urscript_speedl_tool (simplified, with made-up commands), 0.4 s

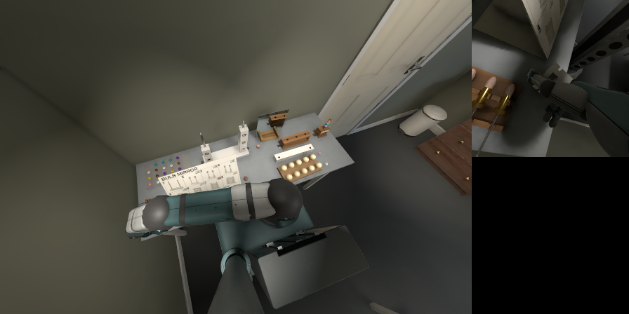R -467 982 62, -60 80 4, 80 60 -6, 0, tips 96 60 74, 20 40 112, 5 40 110. Base. Head -18 62. Camera 1028, 0 88 47, 100 0 0

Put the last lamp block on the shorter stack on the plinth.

speedl(in_tool([0.000, 0.000, 0.000, 0.00, 0.00, 0.00]), a=5)
rq_move(254)
set_thumb([-0.062, 0.035, -0.006])
set_index([0.000, 0.000, 0.000])
set_middle([0.000, 0.000, 0.000])
set_base([0.000, 0.000, 0.000])
set_head([0.00, 0.00])
